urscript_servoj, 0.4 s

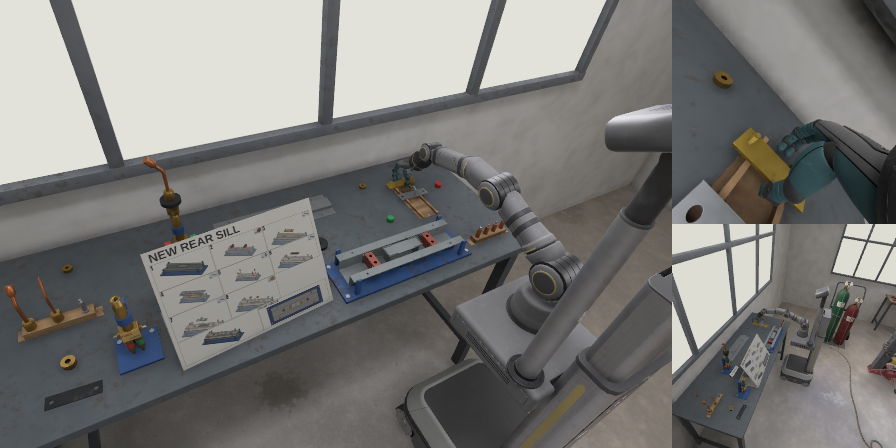R joints -4 61 -11 48 15 35 -8, 715 6 24, 0 0 -100, 100 1 0, 46, tips 12 10 104, 20 68 106, 5 69 106. Torso joints 455. Base. Camera -279 871 960, 63 -38 -67, -46 -88 7
servoj([-0.0676, 1.0568, -0.1863, 0.8396, 0.2644, 0.6123, -0.1471])
rq_move(111)
set_thumb([0.012, 0.010, 0.104])
set_index([0.020, 0.068, 0.106])
set_middle([0.005, 0.069, 0.106])
set_torso([0.455])
set_base([0.000, 0.000, 0.0000])

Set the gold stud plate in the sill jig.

servoj([-0.0661, 1.0604, -0.1840, 0.8433, 0.2652, 0.6031, -0.1505])
rq_move(110)
set_thumb([0.013, 0.010, 0.104])
set_middle([0.005, 0.069, 0.105])
set_base([0.000, 0.000, 0.0003])
